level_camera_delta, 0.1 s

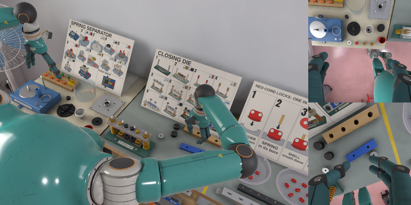R 195 886 711, -1 100 0, 61 0 -79, 39, tips 0 -28 146, 12 27 147, -12 28 147. L -416 666 852, 0 100 0, 87 0 -49, 126, tips 0 75 145, 12 -74 147, -12 -74 147. Base. Camera 1794, 2 70 71, 100 -3 0

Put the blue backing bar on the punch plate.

R502509499501459499501t500500500i500500500m500500500 L500500500 B500500500
